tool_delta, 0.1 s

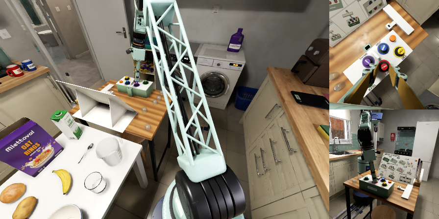R -237 541 964, -20 98 -7, -33 0 94, 39. Base. Camera 659, 0 69 73, 100 0 0

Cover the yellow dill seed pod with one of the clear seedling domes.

R501500495 B500500500
